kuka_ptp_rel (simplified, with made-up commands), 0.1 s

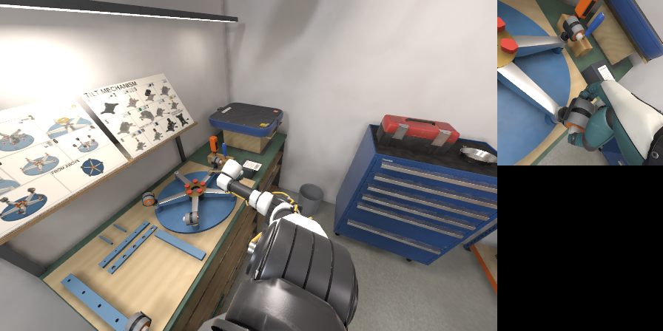R joints 8 48 67 17 -61 55, 385 -676 139, -6 0 -100, 45 -89 -3, 58, tips 10 9 124, 23 81 125, 6 84 125, -10 43 56, -22 42 51. Torso joints 437. Base. Head -65 38. Camera 28 -86 813, 33 -72 -61, -91 -42 0

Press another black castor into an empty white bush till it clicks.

PTP_REL {A1 0.28, A2 -0.35, A3 0.01, A4 -0.90, A5 -0.98, A6 1.51}
GRIP(43.1)
